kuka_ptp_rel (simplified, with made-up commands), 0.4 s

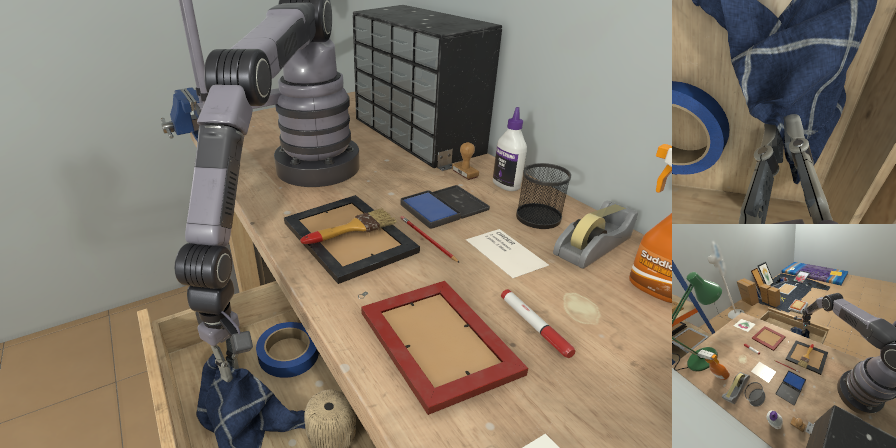R joints 39 89 52 1 38 -66, 444 -351 802, 2 0 -100, 45 -89 2, 2. Camera 1005 -395 1392, -78 34 -53, 43 90 -5

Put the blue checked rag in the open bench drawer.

PTP_REL {A1 1.22, A2 3.45, A3 -1.37, A4 -0.27, A5 -1.10, A6 -2.87}
GRIP(0.0)
